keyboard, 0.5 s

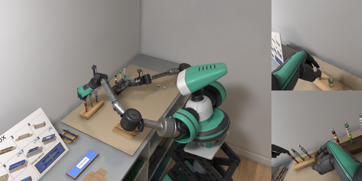R -122 961 1349, -71 36 -61, -65 -1 76, 11, tips 15 28 124, 15 66 126, 6 43 74, -10 40 66, -21 39 60. L -328 921 1217, -14 92 37, 94 0 35, 2, tips 15 -34 125, 16 -57 126, 6 -44 74, -10 -40 66, -21 -39 60. Base. Camera 1092, 0 58 81, 100 -1 0

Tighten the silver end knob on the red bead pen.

L> d7 f1 s10 x2 thumb 0 -6 -2 index 1 5 -1 middle 0 -1 -4 ring 0 0 -4 little 1 0 -4
